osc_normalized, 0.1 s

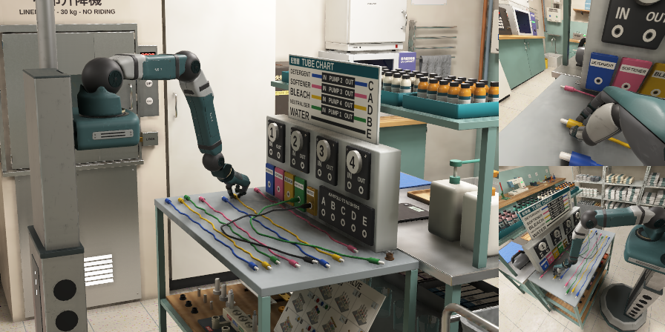R 606 333 14, 7 54 -84, 99 -13 0, 2, tips 17 34 124, 16 59 125, 7 45 62. Camera -388 -2023 707, 40 89 -22, 91 -41 0

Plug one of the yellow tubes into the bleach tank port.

[0.001, 0.001, 0.005, 0.000, 0.000, 0.000, 1.00, 0.003, 0.009, -0.006, 0.003, -0.007, -0.004, 0.000, 0.000, 0.000]
